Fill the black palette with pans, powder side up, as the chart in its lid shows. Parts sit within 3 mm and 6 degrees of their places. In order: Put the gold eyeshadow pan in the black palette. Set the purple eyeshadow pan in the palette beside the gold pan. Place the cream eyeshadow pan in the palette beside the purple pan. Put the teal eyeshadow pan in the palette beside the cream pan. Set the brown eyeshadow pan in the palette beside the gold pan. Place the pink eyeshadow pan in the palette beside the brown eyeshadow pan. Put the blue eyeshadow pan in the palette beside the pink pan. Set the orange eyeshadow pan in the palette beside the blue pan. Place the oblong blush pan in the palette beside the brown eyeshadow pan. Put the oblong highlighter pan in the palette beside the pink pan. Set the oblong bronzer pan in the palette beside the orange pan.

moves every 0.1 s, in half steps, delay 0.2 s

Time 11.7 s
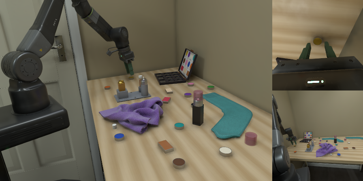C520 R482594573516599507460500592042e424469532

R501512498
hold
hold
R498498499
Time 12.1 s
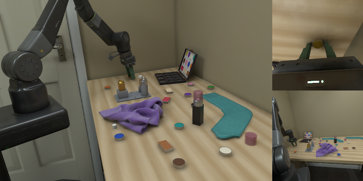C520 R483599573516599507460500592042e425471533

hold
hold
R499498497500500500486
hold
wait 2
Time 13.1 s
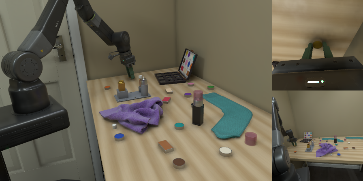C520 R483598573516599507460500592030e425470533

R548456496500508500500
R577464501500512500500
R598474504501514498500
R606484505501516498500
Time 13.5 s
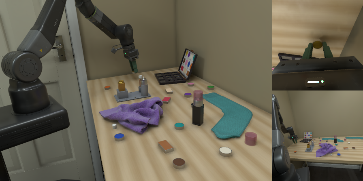C520 R491589572516599506464500593030e425468530

R607488508500516500500
R606494510500516500500
R608498511501518498500
R607500512501518498500
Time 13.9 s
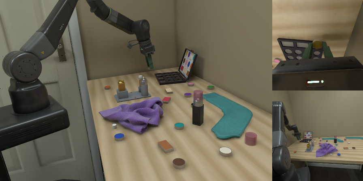C520 R515586574516599504476500597030e437476530

R602506512500516500500
R594514511500516500500
R575520509501512498500
R547522504501506498500
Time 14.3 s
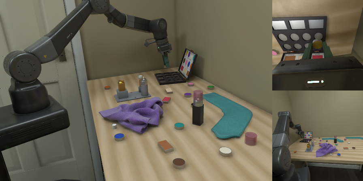C520 R538587576516599501489501599030e451493534

R519518502501504498500
R504510500
hold
R498498499
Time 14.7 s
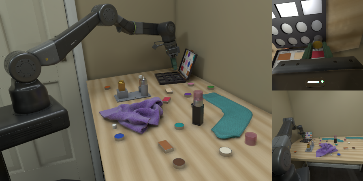C520 R547592577517599501494500600030e458508536

hold
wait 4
R495508502
R494516504
R496520500
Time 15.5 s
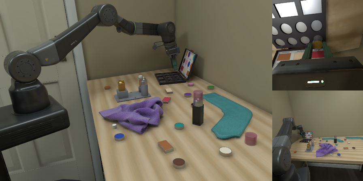C520 R547592578517599501494500600030e458508536

R498516499
R498512499
R498508499
hold
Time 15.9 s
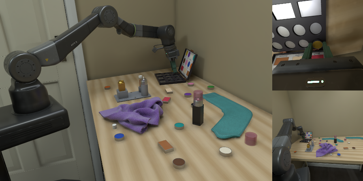C520 R546596578517599501494500600030e458509537

hold
hold
R498498499500500500510
R498498499502500501507
hold
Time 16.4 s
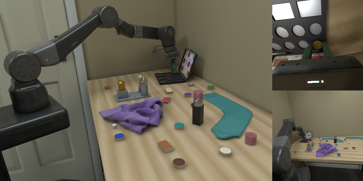C520 R546597578517599501494500600030e458510537

R499498497500500500500
hold
R498498499
hold
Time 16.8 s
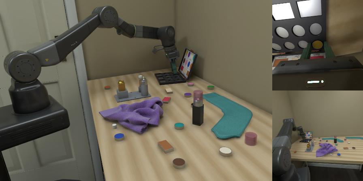C520 R547597578517599501494500600037e459510537

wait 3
R499486497
R499472493
R498462477
R498460457499500502500
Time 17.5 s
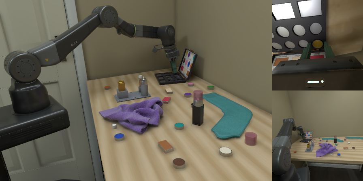C520 R547595578517599501494500600037e458510536

R500466429500500504500
R499476407499500506500
R499484394499500506500
R500488392499500506500
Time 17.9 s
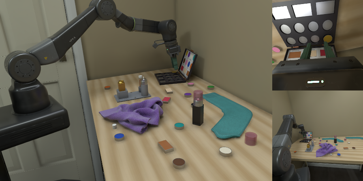C520 R546588566515599501494500600037e458501531

R500492392499500506500
R499496394499500506500
R499498394497500505500
R500498392497500505500
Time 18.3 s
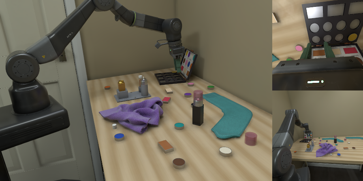C520 R546586542510599501494500600037e459491518

R502498393499500506500
R502502393499500506500
R501504394500498504500
R501504394500498504500
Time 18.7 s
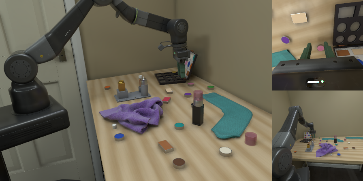C520 R547586518505600501493500600037e461486506

R501508399497500505500
R502516410497500505500
R499522440
R498520471
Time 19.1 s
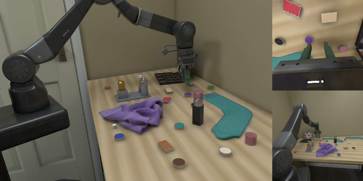C520 R547588495502600500493500600037e464485495

R497512492
hold
hold
hold
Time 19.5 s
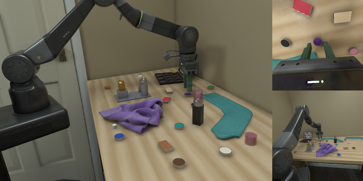C520 R547592489501600500492500600037e466487491

R497516501499502502504
R497532501
R499532502
R497518501
R497508501
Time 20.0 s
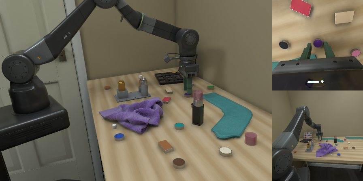C520 R547597489500600500493500600037e468490491

hold
R498498499
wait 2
R497498501
hold
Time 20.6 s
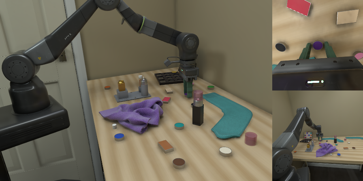C520 R547599489500600500493500600041e469490491

hold
R497498501500500500486
hold
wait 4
R497490501500500500496
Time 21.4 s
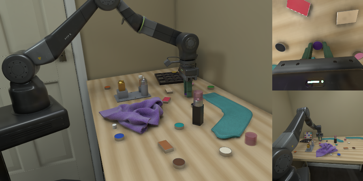C520 R547599489500600500493500600030e469490491

R498476504
R497462516
R493452539
R491454566
R492464589
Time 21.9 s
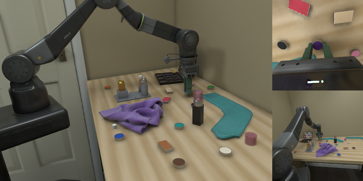C520 R547595491500600500493500600030e467488492

R490476601502500501500
R490482606
R492486607
R494492608
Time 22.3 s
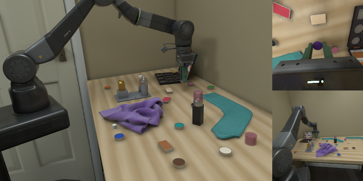C520 R546587509499600500493500600030e464486500

R496496608
R496498608501500498500
R498502607
R501506606
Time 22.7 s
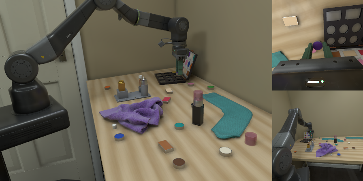C520 R545585533499600500494500600030e462491512

R502514600
R503522592
R504528568
R501528536
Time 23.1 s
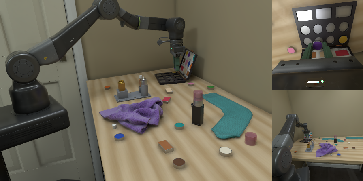C520 R546587556500600500494500600030e463502525

R498518514
R498506504
hold
hold
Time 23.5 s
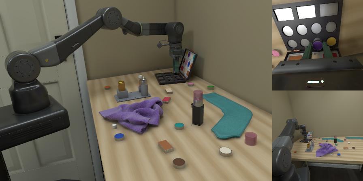C520 R547593567500600500493500600030e464512531

hold
R499506497
R499514497
R499516497
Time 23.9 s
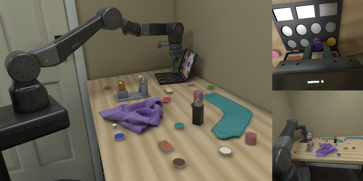C520 R547593567500600500493500600030e464512531

R499512497
R496510498
R496508498
hold
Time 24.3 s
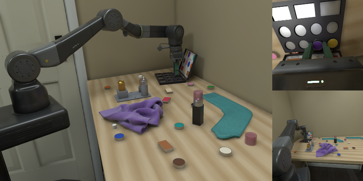C520 R547597566500600500494500600030e464513531

R498500499
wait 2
R498498499498500499510
R498498499498500499507
R498498499500500500500
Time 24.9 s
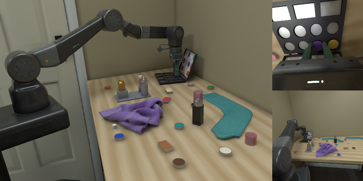C520 R547598566500600500494500600030e464514531

hold
hold
hold
hold
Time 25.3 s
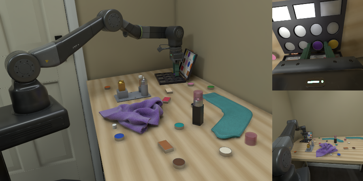C520 R547598566500600500494500600037e464514531

hold
R499488497
R500476491
R499462473
R501454456
R503452433501500498500
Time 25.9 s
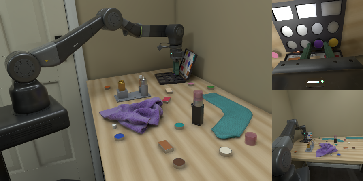C520 R547595565500600500493500600037e464513530

R506454412501502498500
R507456400501502498500
R507462400
R507464400499500497500
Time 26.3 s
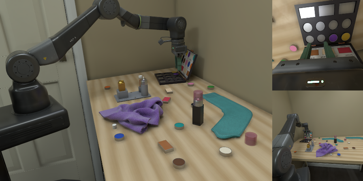C520 R548584548501600500494500600037e463500522

R505466399
R506466397
R506468397
R506470397499502497500
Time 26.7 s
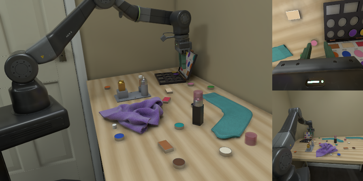C520 R549577526503600500494500600037e462489510

R505472399
R505472399499500497500
R506474397
R504476396501500498500
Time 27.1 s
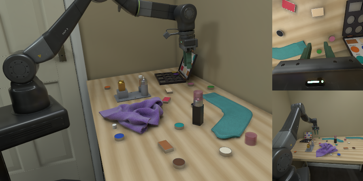C520 R551571503504600500495500600037e461482498

R504476396501502498500
R504478396499502497500
R504480396499500497500
R503482395499500497500
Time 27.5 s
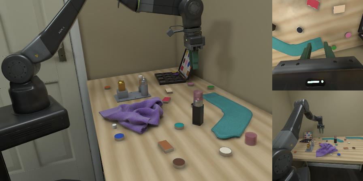C520 R553566479506600501496499600037e461479486

R503484395499500497500
R503486395499500497500
R503490395499500497500
R501496394499500497500
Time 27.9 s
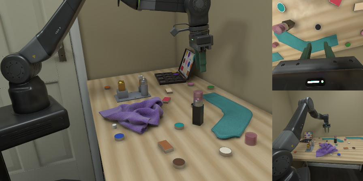C520 R554562456507600501496500600037e461478474

R499502394500500496500
R498506395
R495512396499500497500
R495524398500500496500
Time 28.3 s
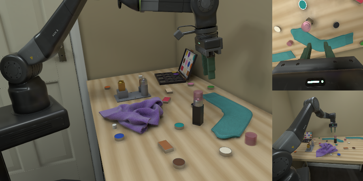C520 R554562432510600501495499600037e463481463

R492530399500500496500
R490538403500500496500
R490546407498498495500
R488556413498498495500
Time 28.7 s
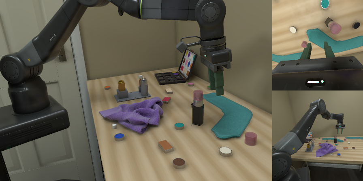C520 R552570407513599501495499600037e465488448

R486560416
R487564423500500496500
R488564435500498496500
R492552456
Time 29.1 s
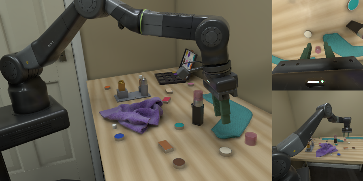C520 R550581390515599501494500600037e466495439

R495534478499500497500
R498516495
R498502499
hold
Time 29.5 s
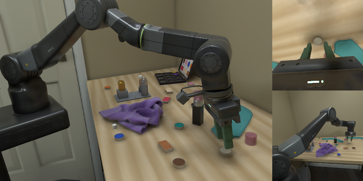C520 R549592382517599501493500600037e468503432

hold
hold
hold
R496498503
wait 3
R502514501500500500504
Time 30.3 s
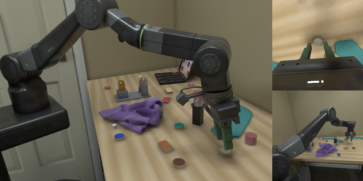C520 R549592382517599501494500600037e468503432

R505532503
R505532504
R503520504
R502508501
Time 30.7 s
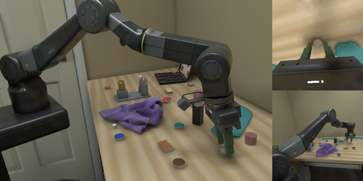C520 R550597382517599501494500600037e469505432

hold
R497498501
hold
hold
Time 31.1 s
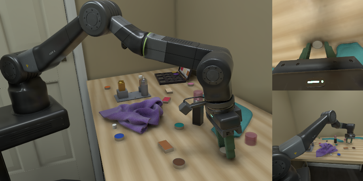C520 R551599382517599501494500600041e470507432

hold
R497498501500498500486
hold
hold
hold
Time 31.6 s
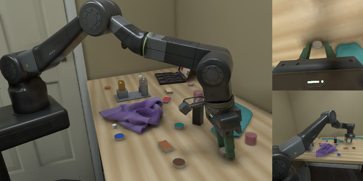C520 R551599382517599501493500600041e470507432

R497490501
R496480503500502500496
R500468518
R507456541
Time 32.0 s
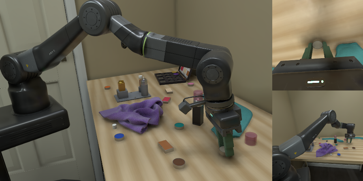C520 R550598382517599501493500600030e470507432

R513454566499502502500
R520460584500504504500
R523466597
R522472603499502502500
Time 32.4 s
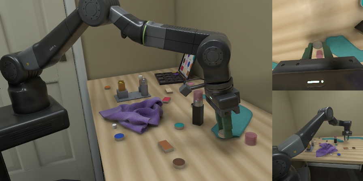C520 R553589393516599501495500600030e469501438

R517476605499502502500
R513480605502502501500
R508482605502502501500
R503484607
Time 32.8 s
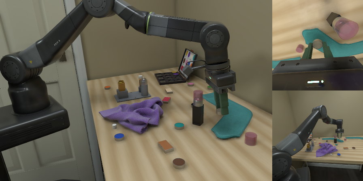C520 R558584416514599500496501600030e470495450

R496486608
R491488608
R488490607
R486492606
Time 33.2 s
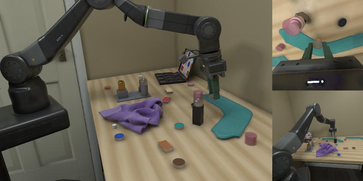C520 R559581440514599500497500600030e469489463

R483494607501498498500
R481494608
R479496607
R480496605501498498500
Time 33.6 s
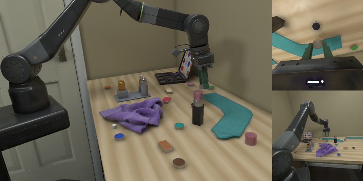C520 R557580464514599500496500600030e466483476

R480498605
R477500606
R479502607501498498500
R479504607
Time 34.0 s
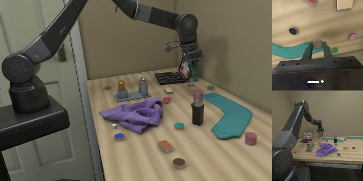C520 R553580488515599501496500600030e462480487

R481504606
R481506606
R483510607501498498500
R488512607
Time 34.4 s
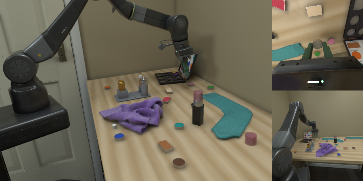C520 R549581511516599501495500600030e459480499

R490516606
R495520606501498498500
R499524601
R501528593
